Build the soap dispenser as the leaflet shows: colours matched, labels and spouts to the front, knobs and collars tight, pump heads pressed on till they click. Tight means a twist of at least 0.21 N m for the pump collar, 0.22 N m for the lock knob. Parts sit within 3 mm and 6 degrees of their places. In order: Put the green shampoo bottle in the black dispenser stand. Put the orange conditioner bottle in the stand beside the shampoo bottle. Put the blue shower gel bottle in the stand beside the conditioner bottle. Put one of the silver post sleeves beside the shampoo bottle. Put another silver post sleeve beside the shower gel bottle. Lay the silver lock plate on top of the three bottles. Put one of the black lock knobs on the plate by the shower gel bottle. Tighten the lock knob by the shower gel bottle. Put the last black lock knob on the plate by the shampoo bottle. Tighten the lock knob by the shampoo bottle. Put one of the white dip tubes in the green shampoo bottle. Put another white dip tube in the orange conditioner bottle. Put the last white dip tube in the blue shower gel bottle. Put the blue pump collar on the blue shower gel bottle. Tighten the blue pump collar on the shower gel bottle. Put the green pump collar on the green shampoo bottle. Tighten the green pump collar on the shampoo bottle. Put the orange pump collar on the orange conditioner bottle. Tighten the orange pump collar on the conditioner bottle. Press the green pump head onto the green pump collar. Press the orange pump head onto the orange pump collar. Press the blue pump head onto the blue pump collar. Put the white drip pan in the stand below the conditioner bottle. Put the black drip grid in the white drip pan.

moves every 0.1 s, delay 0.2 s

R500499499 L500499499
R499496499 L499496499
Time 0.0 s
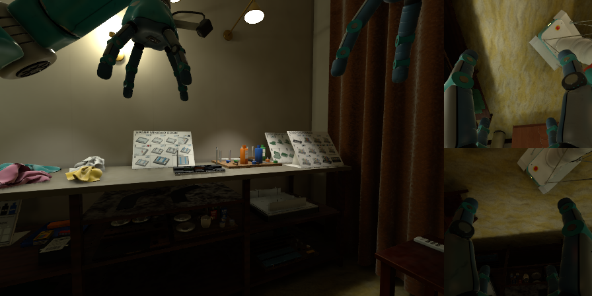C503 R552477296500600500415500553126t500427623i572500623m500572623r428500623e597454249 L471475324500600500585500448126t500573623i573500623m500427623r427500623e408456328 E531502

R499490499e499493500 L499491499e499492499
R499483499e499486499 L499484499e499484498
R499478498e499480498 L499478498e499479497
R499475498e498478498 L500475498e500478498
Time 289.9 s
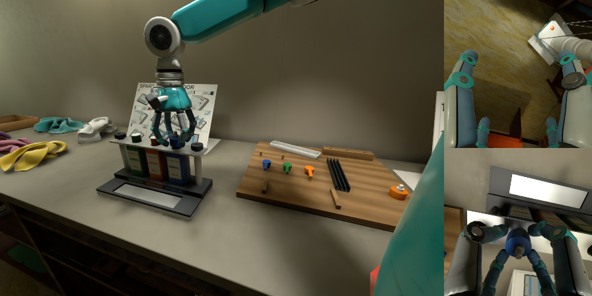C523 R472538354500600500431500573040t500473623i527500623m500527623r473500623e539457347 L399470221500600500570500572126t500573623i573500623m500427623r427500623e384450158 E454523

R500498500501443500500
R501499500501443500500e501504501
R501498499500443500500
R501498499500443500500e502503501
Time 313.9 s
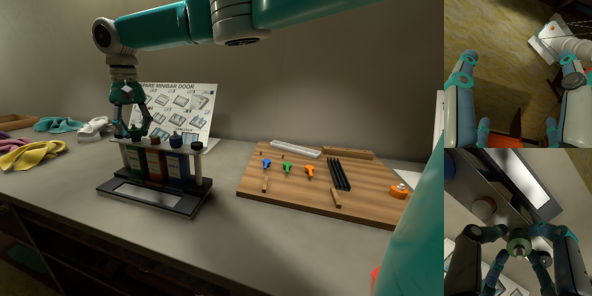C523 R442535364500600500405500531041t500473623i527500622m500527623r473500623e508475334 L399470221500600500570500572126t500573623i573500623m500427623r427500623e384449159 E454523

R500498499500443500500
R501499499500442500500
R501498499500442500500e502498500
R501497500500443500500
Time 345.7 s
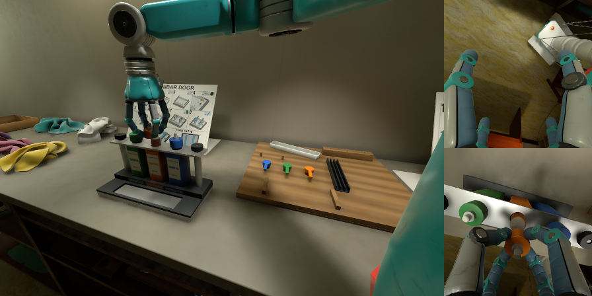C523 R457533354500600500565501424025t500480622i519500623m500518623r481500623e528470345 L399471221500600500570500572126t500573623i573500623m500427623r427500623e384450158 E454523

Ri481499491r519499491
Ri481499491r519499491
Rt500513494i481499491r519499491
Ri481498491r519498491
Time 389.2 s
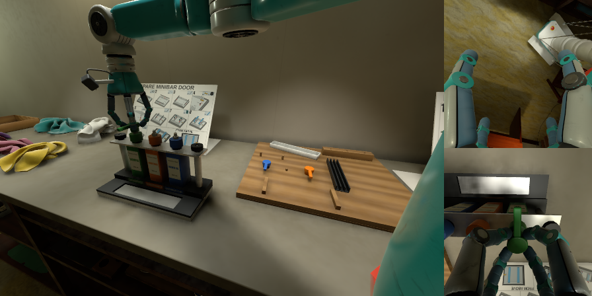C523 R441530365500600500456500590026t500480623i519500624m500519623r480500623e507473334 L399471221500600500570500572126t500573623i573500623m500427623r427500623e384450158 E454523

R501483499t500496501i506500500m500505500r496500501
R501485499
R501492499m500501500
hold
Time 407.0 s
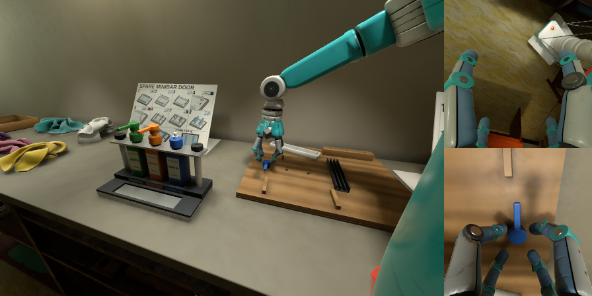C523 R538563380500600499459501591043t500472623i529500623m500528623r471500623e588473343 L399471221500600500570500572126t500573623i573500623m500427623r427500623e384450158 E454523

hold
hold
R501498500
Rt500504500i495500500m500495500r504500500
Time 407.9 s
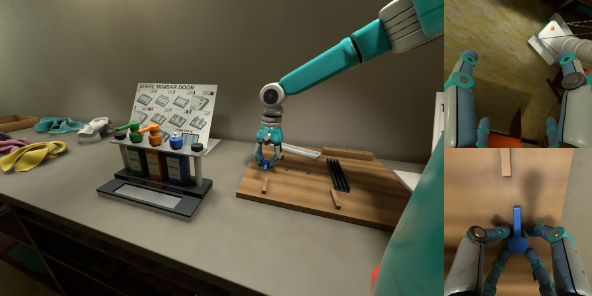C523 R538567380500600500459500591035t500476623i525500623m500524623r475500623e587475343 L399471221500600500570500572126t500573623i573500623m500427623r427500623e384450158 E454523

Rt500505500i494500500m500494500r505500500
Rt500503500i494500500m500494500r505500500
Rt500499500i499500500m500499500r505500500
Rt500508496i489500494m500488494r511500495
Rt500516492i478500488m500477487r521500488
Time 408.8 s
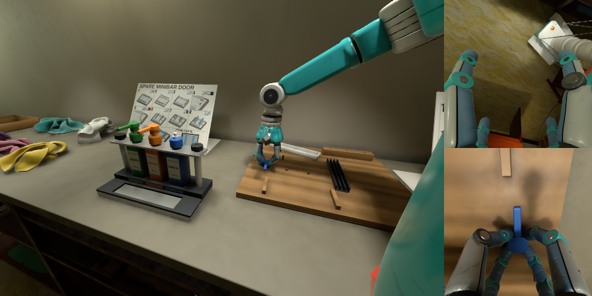C523 R538567380500600500459500591021t500482623i518500623m500517623r483500623e587475343 L399471221500600500570500572126t500573623i573500623m500427623r427500623e384450158 E454523

R494474498
R479467492
R466465487
R458465484
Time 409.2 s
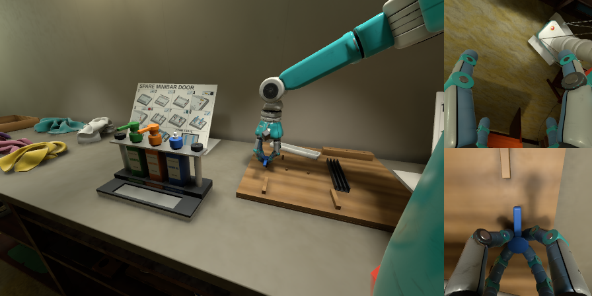C523 R537562380500600500459500591021t500483623i517500623m500517623r483500623e588472343 L399471221500600500570500572126t500573623i573500623m500427623r427500623e384450158 E454523

R456467483
R455468482e475493508
R455468483e473494508
R455469483e469497508
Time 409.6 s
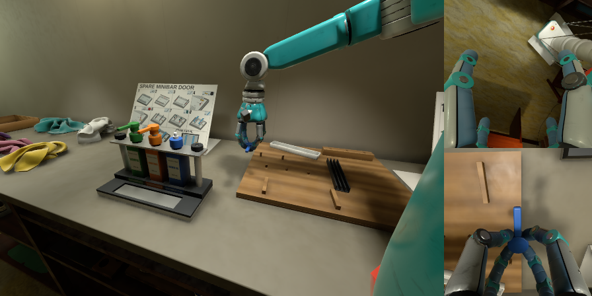C523 R520548373500600500459500591021t500483623i517500623m500517623r483500623e582470345 L399471221500600500570500572126t500573623i573500623m500427623r427500623e384450158 E454523

R455470483
R454471482
R453472481500501500500
R453475482
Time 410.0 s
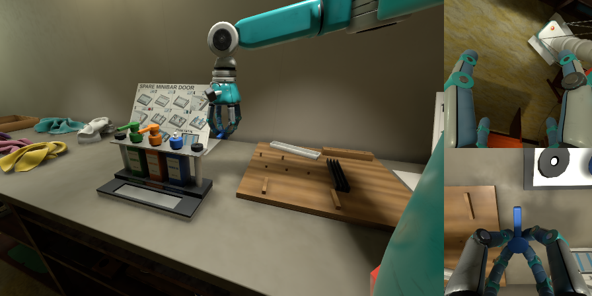C523 R500535366500600500459500591021t500483623i517500623m500517623r483500623e569468348 L399472221500600500570500572126t500573623i573500623m500427623r427500623e384450158 E454523

R456479483
R466490486
R477501491
R490503496
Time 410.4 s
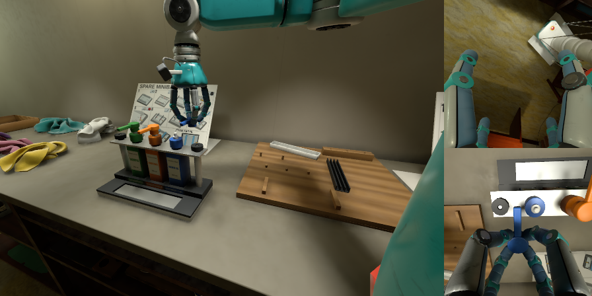C523 R482526360501600500460500592021t500483623i517500623m500517623r483500623e551467349 L399472221500600500570500572126t500573623i573500623m500427623r427500623e384450158 E454523

R498500498
hold
hold
hold
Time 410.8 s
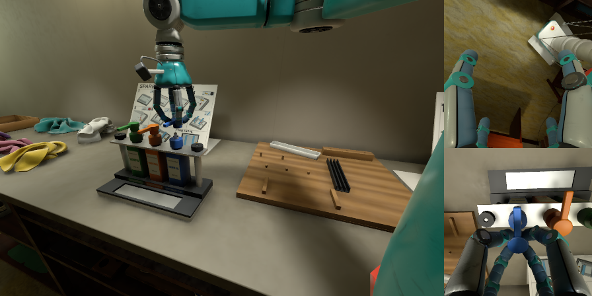C523 R473526356501600500460500592021t500483623i517500623m500517623r483500623e545468349 L399472221500600500570500572126t500573623i573500623m500427623r427500623e384450158 E454523

R500499498
R499499495
R498499494500499500500
R498499494
R499499494
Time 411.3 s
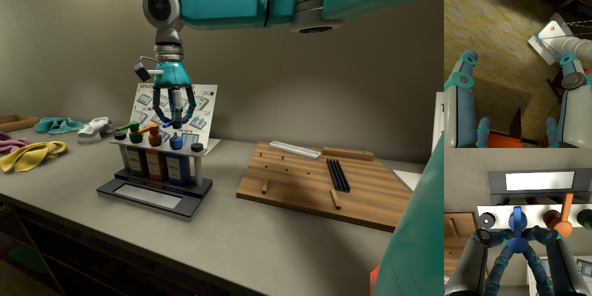C523 R473526356500600500460500592021t500483623i517500623m500517623r483500623e545468349 L399472221500600500570500572126t500573623i573500623m500427623r427500623e384450158 E454523

R500501496e500498500
R500503498
R500504499
R501504500
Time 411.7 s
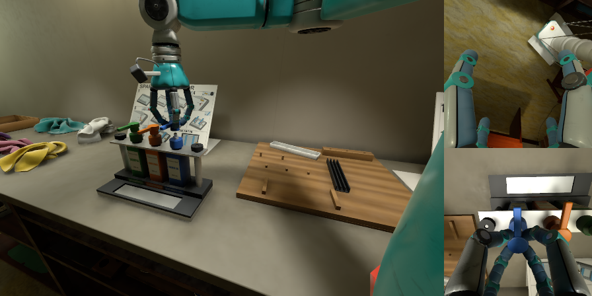C523 R472527353501600500459500591021t500483623i517500623m500517623r483500623e544469349 L399472221500600500570500572126t500573623i573500623m500427623r427500623e384450158 E454523

R501503500
R501504500
R501504500
R501498500
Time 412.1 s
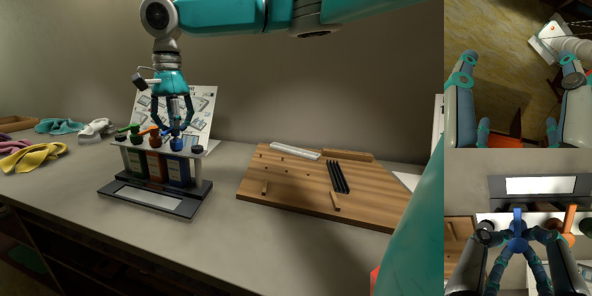C523 R472530353500600500459500591021t500483623i517500623m500517623r483500623e544470349 L399473221500600500570500572126t500573623i573500623m500427623r427500623e384450158 E454523

L500499500
hold
hold
hold
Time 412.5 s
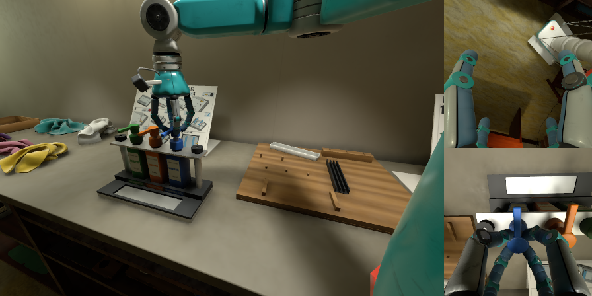C523 R472530353500600500459500591021t500483623i517500623m500517623r483500623e544470349 L399473221500600500570500572126t500573623i573500623m500427623r427500623e384450158 E454523

hold
R500500499t500519489i473500483m501472482
R500502499
R501504500
R501506500
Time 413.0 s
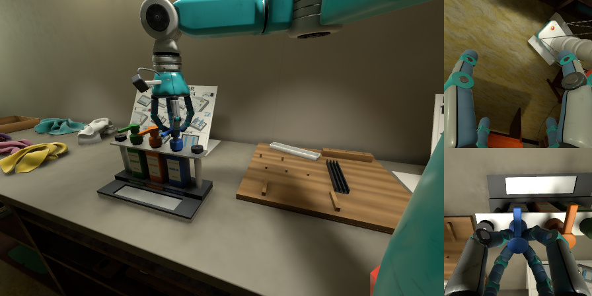C523 R472530353500600500459500591021t500483623i517500623m500517623r483500623e544470349 L399473221500600500570500572126t500573623i573500623m500427623r427500623e384451158 E454523

R501507500
R501507500
hold
hold
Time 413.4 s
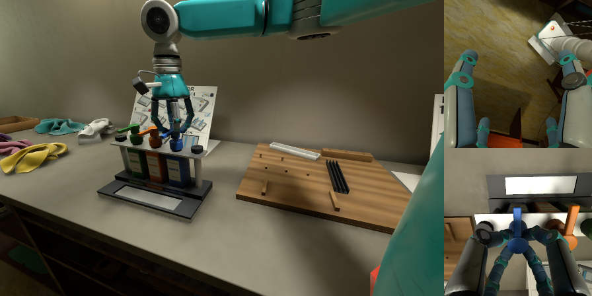C523 R472531354500600500459500591021t500483623i517500623m500517623r483500623e544471349 L399473221500600500570500572126t500573623i573500623m500427623r427500623e384451158 E454523

hold
R501501500
R501498500m501472482
R501497500m501472482
R500496499m501472482
R500496499m501472482
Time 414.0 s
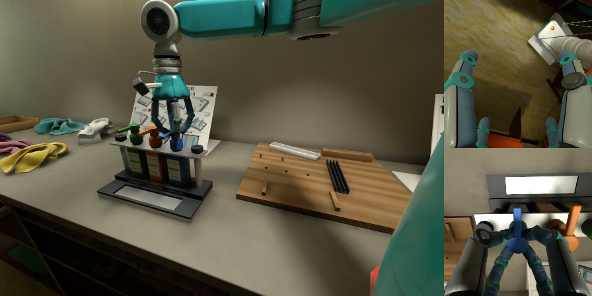C523 R472532354500600500459500591021t500483623i517500623m500517623r483500623e544471349 L399473221500600500570500572126t500573623i573500623m500427623r427500623e384451158 E454523

Rm501472482
Rm501472482
Ri473499483m501472482
Rt500515492i479500488m501478487r521500488
Rt500505498i492500497m500492497r508500497
R501498499t500499500i501500500m500501500r499500500
Rt500498500i502500500m500502500r498500500
Rt500497500i503500500m500503500r497500500
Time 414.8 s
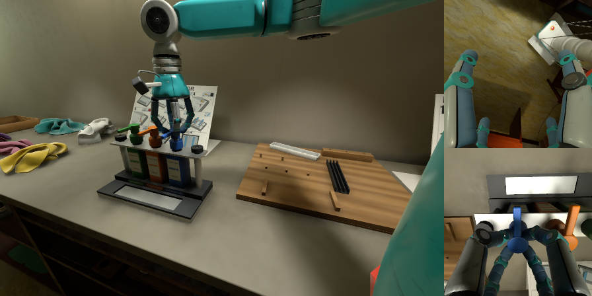C523 R472531353500600500459500591022t500482623i518500623m500518624r482500623e544471349 L399473221500600500570500572126t500573623i573500623m500427623r427500623e384451158 E454523

R501496500t500496499i503500499m500503499r497500499
R501492500t500493500i507500500m500507500r493500500
R501486499t500495500i506500500m500506500
R501483499
R500488499t500499500
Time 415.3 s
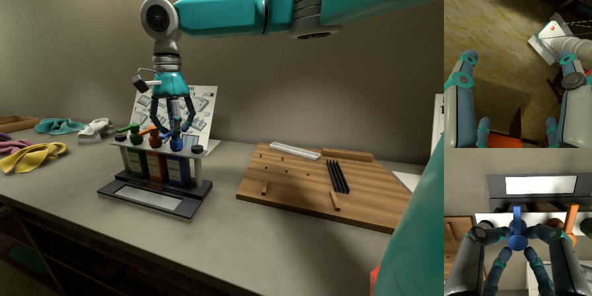C523 R472531354500600500459500591030t500478623i521500623m500521623r479500623e544470349 L399473221500600500570500572126t500573623i573500623m500427623r427500623e384451158 E454523

hold
hold
hold
R510490504t500505500i495500500m500494500r505500500
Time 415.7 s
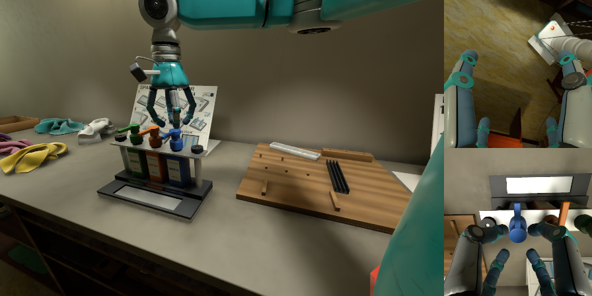C523 R472526353500600500459500591039t500474623i527500623m500526623r473500623e544469349 L399473221500600500570500572126t500573623i573500623m500427623r427500623e384451158 E454523

R521483510
R535489518500502501500t500505500i495500500m500494500r505500500
R547500525500505500500t500505500i495500500m500495500r506500500
R552508528500506500500t500502500i497500499m500496499r503500499e545497498
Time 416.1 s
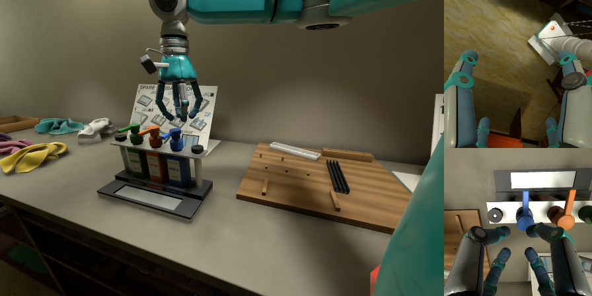C523 R478522357500600500459500591031t500478623i523500623m500522624r477500623e548467349 L399473221500600500570500572126t500573623i573500623m500427623r427500623e384451158 E454523

R552513528500506500500t500506498i490500496m500490496r510500496e544495495
R551516527500506500500t500502500i497500499m500496499r503500499
R551517527500506500500t500506497i491500496m500491496r509500496
R551519527500506500500t500501500i501500501m500500501r500500501
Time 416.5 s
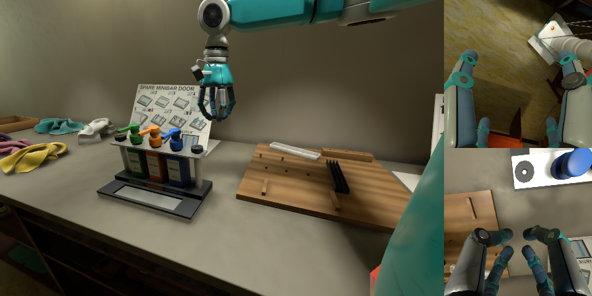C523 R497526367500600500467500594022t500482623i518500622m500517622r482500622e567465348 L399473221500600500570500572126t500573623i573500623m500427623r427500623e384451158 E454523

R550520527500506500500t500498501i503500502m500505502r497500502
R550520527500506500500
R550520527501506500500
R550520527501506500500
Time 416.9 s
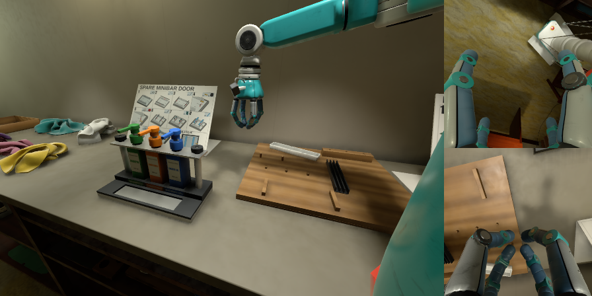C523 R522536381500600500477500597018t500484622i516500622m500515622r485500622e581466345 L399473221500600500570500572126t500573623i573500623m500427623r427500623e384451158 E454523

R550520527500505500500
R550520527500505500500
R549521527500506500500
R549521526500506500500
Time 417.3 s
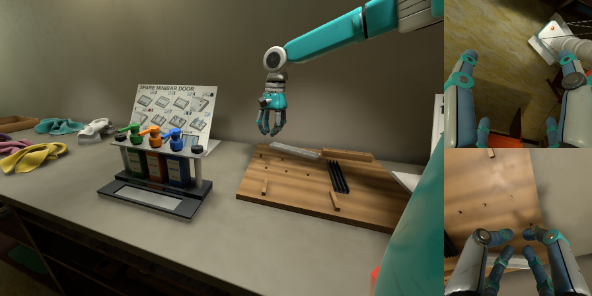C523 R544546393500600500485500599022t500482623i518500623m500518623r483500623e589467342 L399473221500600500570500572126t500573623i573500623m500427623r427500623e384451158 E454523

R546519524500506500500e497513501
R537515520501505500500e495511503
R526510514501503500500
R515505506
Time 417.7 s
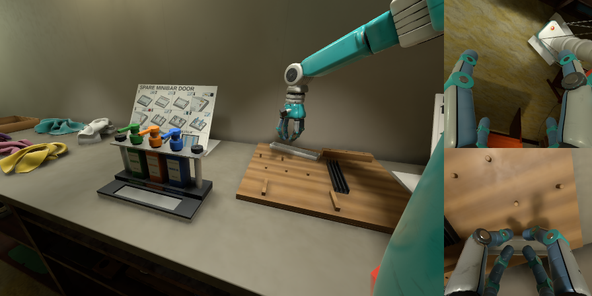C523 R565555404500600500494500600022t500482623i518500623m500518623r483500623e590473342 L399473221500600500570500572126t500573623i573500623m500427623r427500623e384450158 E454523

R505500502
hold
hold
R500507501
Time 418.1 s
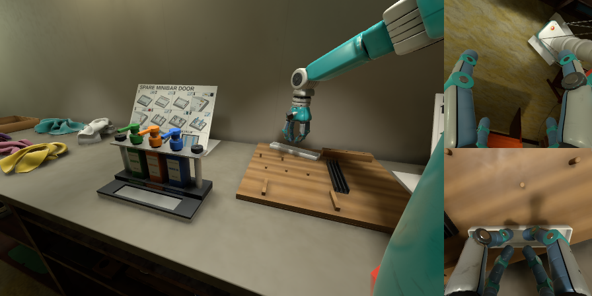C523 R570557407500600500496500600022t500482623i518500623m500518623r483500623e588476342 L399473221500600500570500572126t500573623i573500623m500427623r427500623e384450158 E454523

R500515503
R500519504
R500518503
R500515501
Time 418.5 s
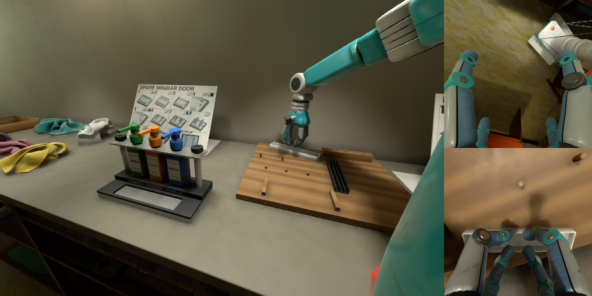C523 R570562408500600500496500600022t500482623i518500623m500518623r483500623e587479343 L399473221500600500570500572126t500573623i573500623m500427623r427500623e384450158 E454523

R500511499
R501505499
hold
R500498500
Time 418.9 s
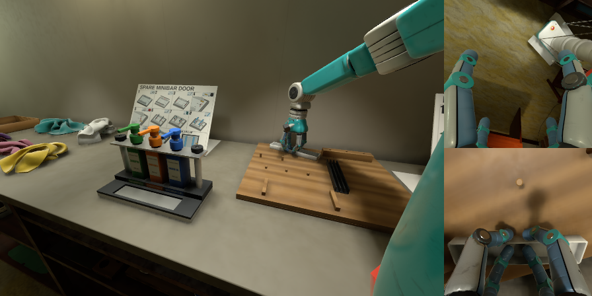C523 R570569408500600500496500600022t500482623i518500623m500518623r483500623e584484344 L399473221500600500570500572126t500573623i573500623m500427623r427500623e384450158 E454523

hold
Rt500504500i497500500m500496500r504500500
Rt500505500i496500500m500495500
Rt500505500i496500500m500495500r505500500
Rt500505500i495500500m500494500r505500500
Rt500505500i495500500m500495500r505500500
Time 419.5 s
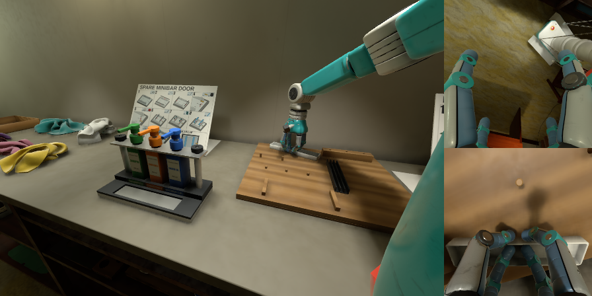C523 R570569408500600500496500600015t500486623i515500623m500515623r486500623e583485344 L399473221500600500570500572126t500573623i573500623m500427623r427500623e384450158 E454523

Rt500505500i495500500m500494500r505500500
Ri495500500m500494500r505500500
Rt500499500i495500500m500499500r500500499
Rt500505497i494500497m500493496r507500496
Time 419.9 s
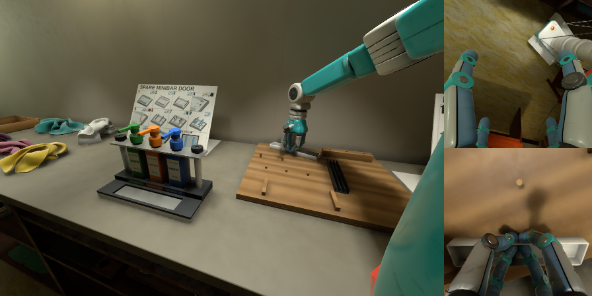C523 R570569408500600500496500600006t500490624i511500624m500510624r490500624e583485344 L399473221500600500570500572126t500573623i573500623m500427623r427500623e384450158 E454523

Rt500510494i488500492m500487491r513500492
Rt500513492i484500489m500482488r518500489
Rt500511493m500483489r516500490
Rt500511494m500484490
Ri486500491
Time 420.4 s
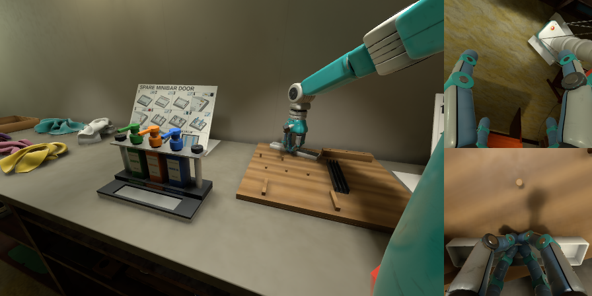C523 R570569408500600500496500600003t500492623i509500623m500508623r491500623e583485344 L399473221500600500570500572126t500573623i573500623m500427623r427500623e384450158 E454523

Rr515500491
R500496500
R500487500500499500500
R501475499
R500463499500498500500
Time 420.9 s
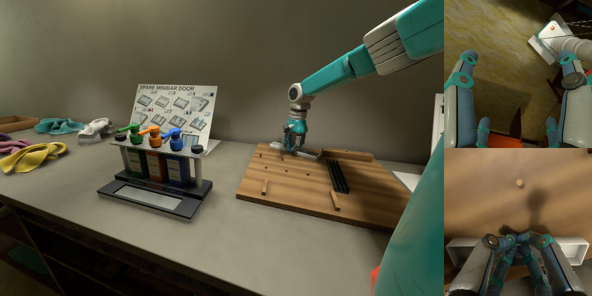C523 R570569408500600500496500600002t500492623i508500622m500508623r492500622e583484344 L399473221500600500570500572126t500573623i573500623m500427623r427500623e384450158 E454523

R499454498
R494450495500498500500
R488451491500497500500
R480457486501497499500
